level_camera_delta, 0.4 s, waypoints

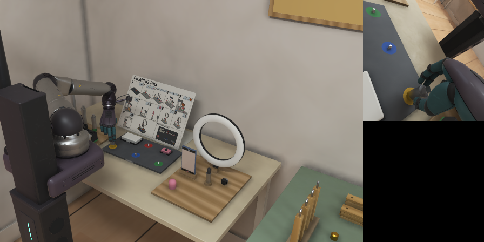R -323 969 1627, 0 100 0, 8 0 -100, 28, tips 15 25 125, 24 68 126, 6 68 126, -10 41 62, -22 40 57. Base. Camera 1781, 1 47 88, 100 -2 0

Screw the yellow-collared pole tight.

R499500501500389500501t500500500i500500500m500500499r500500503l501500502 B500500500
